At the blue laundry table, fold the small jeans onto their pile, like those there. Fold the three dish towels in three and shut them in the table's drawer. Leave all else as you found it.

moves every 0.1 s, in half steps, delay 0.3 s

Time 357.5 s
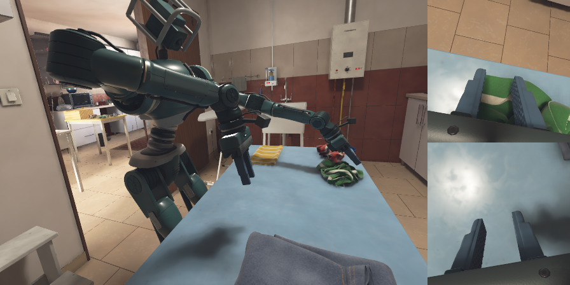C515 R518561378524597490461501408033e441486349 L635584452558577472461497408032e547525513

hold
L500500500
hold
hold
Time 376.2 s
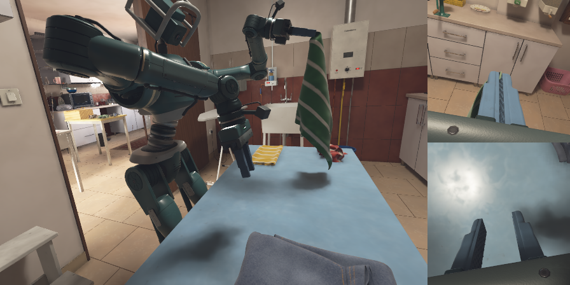C515 R518556378524597490461500408033e441481349 L587465448589526462461500408002e554485532

hold
hold
R501500502500500500517
R506500510500498496500
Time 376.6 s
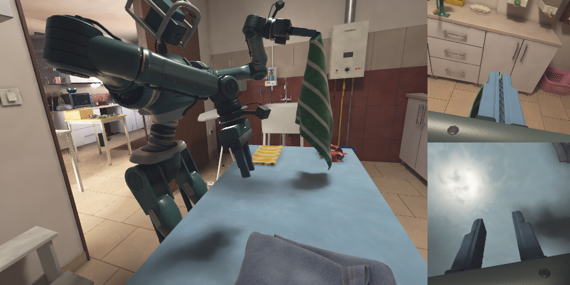C515 R518556378524597490461500408033e441481349 L587465448589526462461500408002e554485532

R515500520499494492500
R526500533499490487500
R535500544500488485500
R543500552501486480500
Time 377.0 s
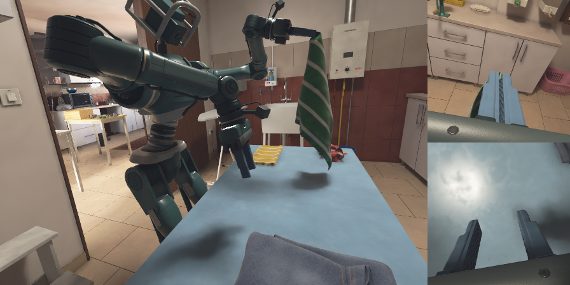C515 R519556380527596490462501407050e443481349 L587465448589526462461500408002e554485532

R548500558500484478500
R547500563499482477500
R548500565499482477500e547504513
R547500563501482476500
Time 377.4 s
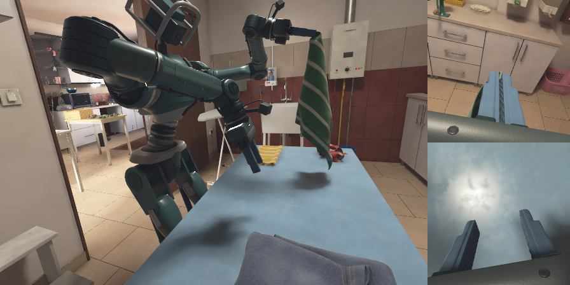C515 R528557391541591494473505404050e450482351 L587465448589526462461500408002e554485532

R549498562501482476500
R547498563501482476500
R547498563499482477500
R547498563499482477500
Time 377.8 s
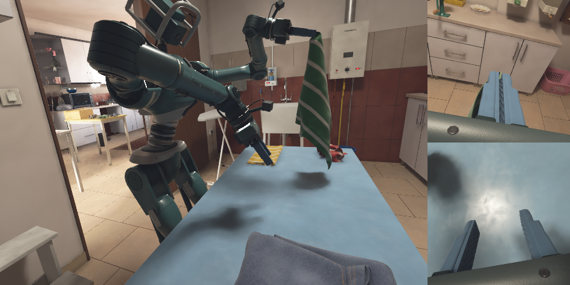C515 R539556404557582500488508401050e460484354 L587465448589526462461500408002e554485532

R547498563500482474500
R547498563500484474500e541528522
R545498564499484477500e541528526 Le500502500
R545498564499482477500e540534529
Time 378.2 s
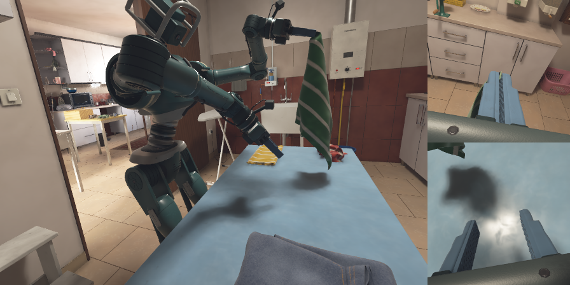C515 R550556418570571508503508400050e469491358 L587465448589526462461500408002e554485532

R545496562499482477500e530546525
R535496555501486480500e504590516
R526496543500488485500e479634517
R522498532499490487500e459658527
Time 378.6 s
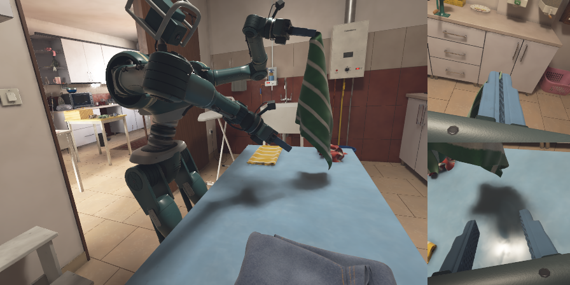C515 R560555432580558517517506402050e478498363 L587465448589526462461500408002e554486532

R523496530501492487500e452664552
R524498531501492487500e448666584
R526498532498490486500e450650609
R524500527499492487500e460612609
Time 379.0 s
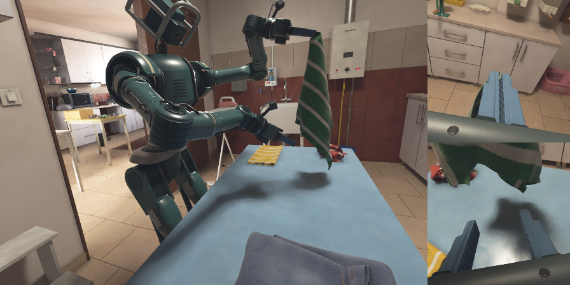C515 R566555441584549524525504403050e472530370 L587465448589526462461500408002e554486532

R520500522500494489500e474570584
R513500516501496491500e487536553
R506500510e495514524
Re499504507
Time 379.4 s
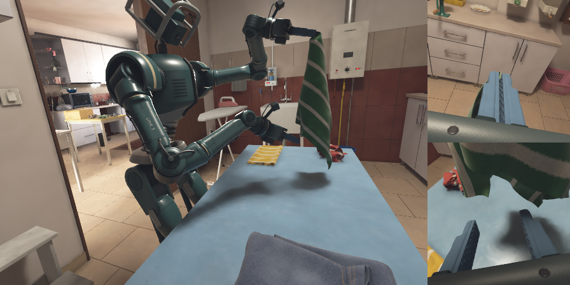C515 R571555447586543529532501405050e464554392 L587465448589526462461500408002e554486532

R500498500
hold
hold
hold
hold
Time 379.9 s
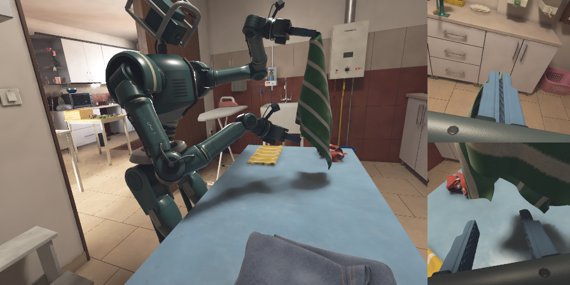C515 R572555448586541530532500405050e463556395 L587465448589526462461500408002e554486532

R503496501499498498494
R505490502499494498500e513482479
R509486505500490500500e524472469
R513486505500488500500e528466469
R517486510500486500500e531462470
R518486512500484500500e532458472
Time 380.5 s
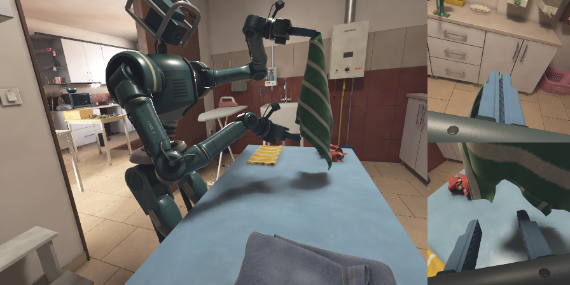C515 R573553448586540532535500406044e466553391 L587465448589526462461500408002e554486532

R517490515500482500500e533458474
R519494514500482500500e531456476
R521500515500484500500e533456480
R520504518500486500500e534454484
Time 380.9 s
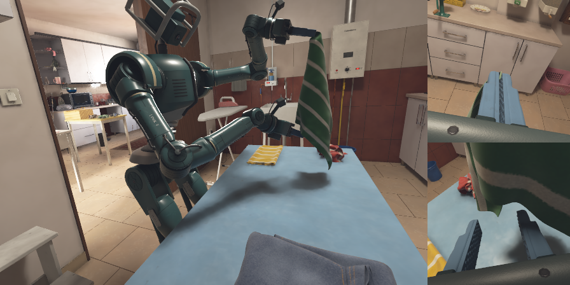C515 R576550451582540541545500411044e473544385 L587465448589526462461500408002e554486532

R518510518500486500500e531458492
R518512517500488500500e527466498
R514510514500492500500e522474500
R508508510e517478500
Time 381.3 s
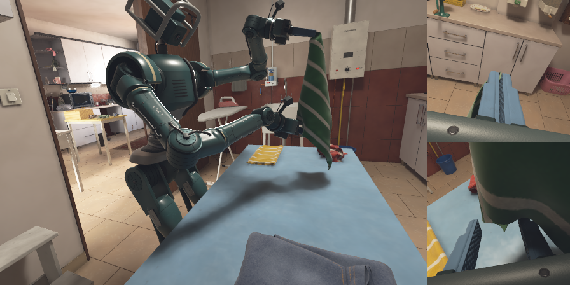C515 R581551454576540551555500417044e480535381 L587465448589526462461500408002e554486532

R504504505500498500500e508486499
Re502496499
hold
hold
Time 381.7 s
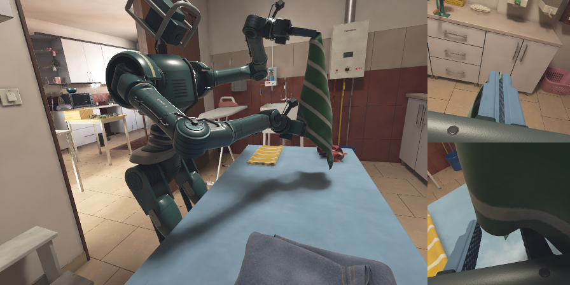C515 R584553457574540554559500420044e483530381 L587465448589526462461500408002e554486532

hold
hold
hold
hold
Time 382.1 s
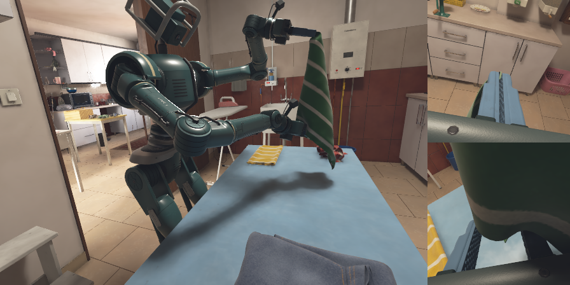C515 R584553457573540555560500420044e483530381 L587465448589526462461500408002e554486532

hold
hold
hold
hold
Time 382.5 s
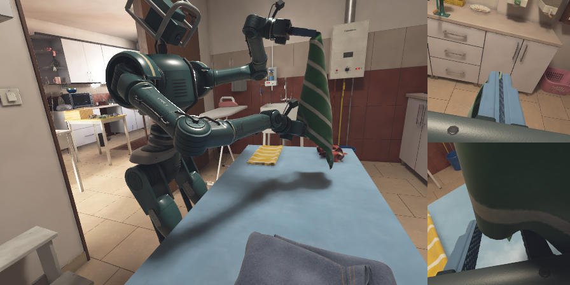C515 R584553457574540555560500420044e483530381 L587465448589526462461500408002e554486532

hold
hold
hold
hold
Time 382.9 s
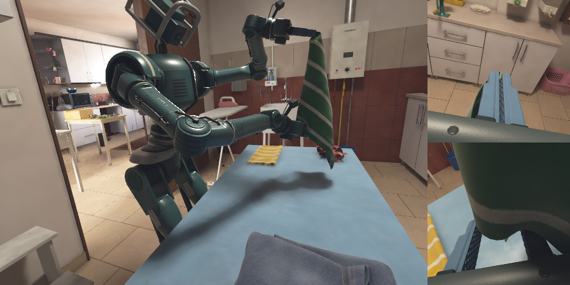C515 R584553457574540555560500420044e483530381 L587465448589526462461500408002e554486532

R500500500500500500460
R500500500500500500460
R500500500500500500460
R500500500500500500465
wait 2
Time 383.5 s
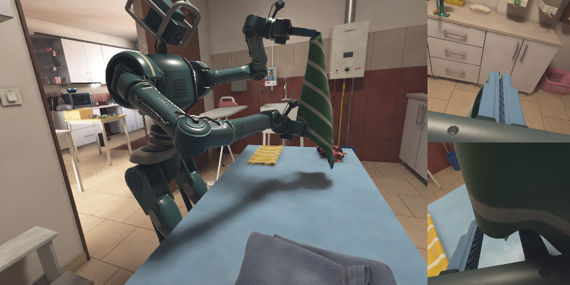C515 R584553457574540555560500420031e483530381 L587465448589526462461500408002e554486532

hold
hold
hold
hold
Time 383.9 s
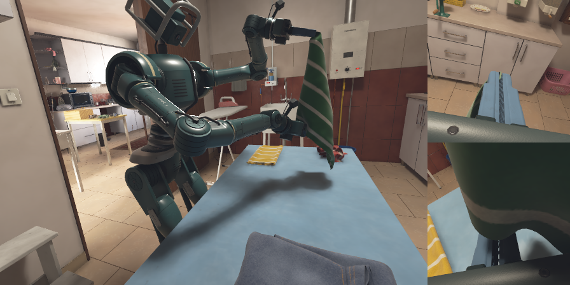C515 R584553457574540555560500420002e483530381 L587465448589526462461500408002e554486532

hold
hold
hold
hold
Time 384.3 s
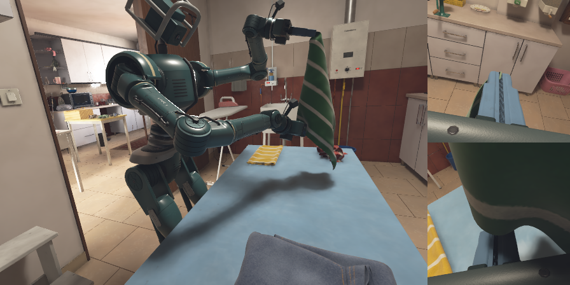C515 R584553457574540555560500420002e483530381 L587465448589526462461500408002e554486532

hold
hold
hold
hold
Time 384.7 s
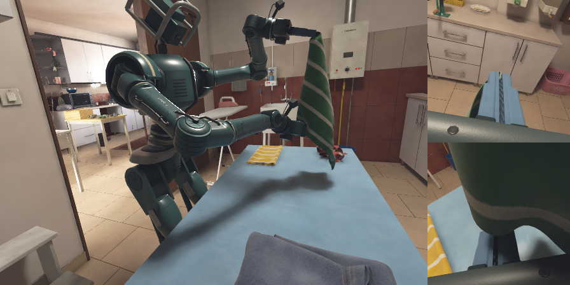C515 R584553457574540555560500420002e483530381 L587465448589526462461500408002e554486532

hold
hold
hold
hold
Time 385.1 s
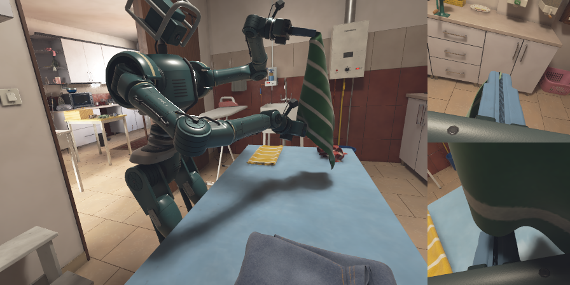C515 R584553457574540555560500420002e483530381 L587465448589526462461500408002e554486532

R491500499499502503500 L501500497497498503500
R483498500498506505500e493504494 L502498495494496507500
R471496499496508506500e490502491 L501498491489496511500
R463492500495512509500e485508491 L501496487486494514500
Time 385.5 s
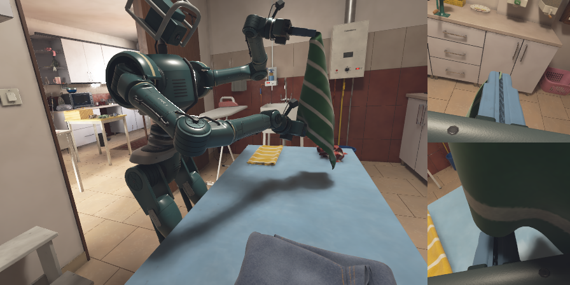C515 R583553457574540554560500420002e483531381 L587465448589526462461499408002e554486531

R454490499494516511500e483516496 L502496484483492518500
R451490496493516514500e485514495 L503496481480492519500
R448488495493516514500 L501498480478492520500
R448488493493518514500 L501500480479492522500
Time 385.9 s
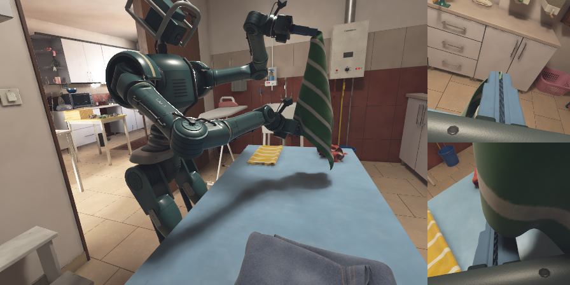C515 R577552457575546547553501415002e480533380 L587464446588531463465488407002e554485526

R451486492493518514500 L501498480479490522500
R451486492493518514500 L500500478479490522500
R452484489493518514500 L500500478480492521500
R452484489493518514500 L500502478480492519500e495496478
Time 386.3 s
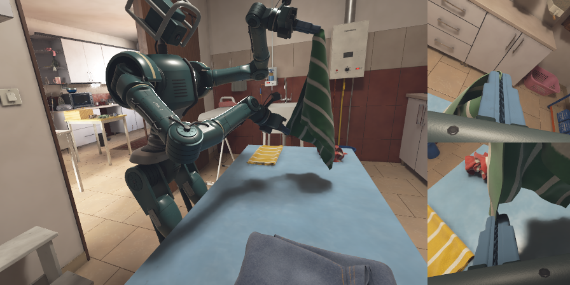C515 R565549455575556535541501409002e478534379 L588464441584540463475468409002e553485519

R452482489495516513500 L499502477478490520500
R452480489496512512500 L497502477478488520500
R453478487498512512500 L497502477480488519500
R455478484498512512500e504494500 L497504477479488517500
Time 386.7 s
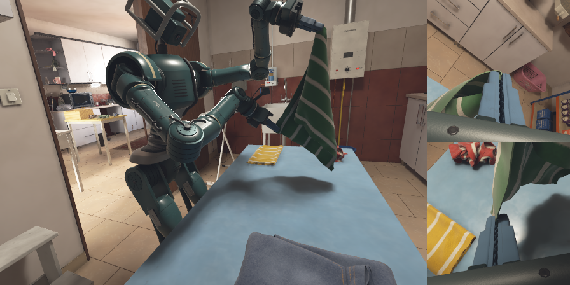C515 R554545453573565522529500404002e479532379 L588464437580547462487451414002e552485513

R453476485499512513500e507492501 L496506476480488519500
R453474485499512513500 L496506476480488519500
R455472484496512512500e515472494 L496506476480486519500
R456472483496512512500e519456488 L496506476479486517500
